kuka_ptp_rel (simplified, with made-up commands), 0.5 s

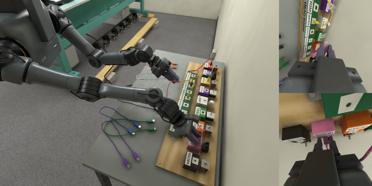R joints 60 -8 27 38 34 -37 146, 829 -345 74, 68 -24 -69, 34 94 1, 26. L joints 42 -15 -22 71 6 -59 99, 747 -64 189, 79 -28 -54, 55 -6 83, 15. Torso joints 388. Base. Camera 585 -739 734, -3 72 -69, 100 4 0

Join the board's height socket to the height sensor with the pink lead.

R: PTP_REL {A1 -0.05, A2 -0.04, A3 0.05, A4 -0.15, A5 -0.08, A6 0.21, A7 0.09}
R: GRIP(32.7)
L: GRIP(0.0)
